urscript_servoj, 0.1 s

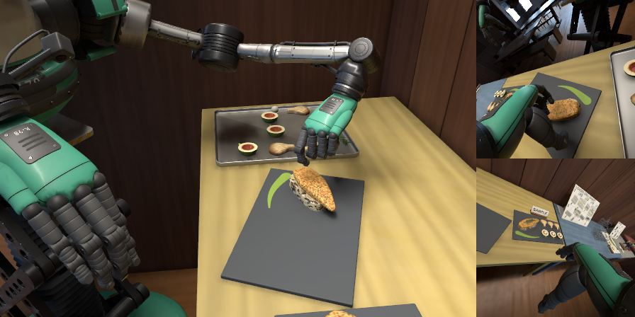R joints 84 63 -65 128 62 -87 61, 466 -183 226, 0 0 -100, 100 0 0, 96, tips 15 -12 123, 21 106 124, 4 106 125, -13 107 122, -28 104 102. L joints 64 42 -41 56 93 -105 -100, 529 319 75, 0 0 -100, 32 95 0, 41, tips 15 -7 121, 15 -81 115, 6 -44 74, -10 -40 66, -21 -39 59. Torso joints 257. Base. Camera 773 -359 504, -47 72 -51, 85 52 -4
servoj([1.4717, 1.1045, -1.1336, 2.2338, 1.0788, -1.5176, 1.0603]) # right
rq_move(0) # right
set_thumb([0.015, -0.012, 0.123]) # right
set_index([0.021, 0.106, 0.124]) # right
set_middle([0.004, 0.106, 0.125]) # right
set_ring([-0.013, 0.107, 0.122]) # right
set_little([-0.028, 0.104, 0.102]) # right
servoj([1.1123, 0.7314, -0.7214, 0.9839, 1.6203, -1.8276, -1.7372]) # left
rq_move(147) # left
set_thumb([0.015, -0.007, 0.121]) # left
set_index([0.015, -0.081, 0.115]) # left
set_middle([0.006, -0.044, 0.074]) # left
set_ring([-0.010, -0.040, 0.066]) # left
set_little([-0.021, -0.039, 0.059]) # left
set_torso([0.257])
set_base([0.000, 0.000, 0.0000])

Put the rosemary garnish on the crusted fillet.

servoj([1.0015, 0.8465, -0.6315, 1.1123, 1.6572, -1.6856, -1.5062]) # left
rq_move(183) # left
set_thumb([0.016, -0.017, 0.107]) # left
set_index([0.017, -0.071, 0.108]) # left
set_middle([0.006, -0.043, 0.075]) # left
set_little([-0.022, -0.039, 0.059]) # left
set_base([0.000, 0.000, -0.0001])
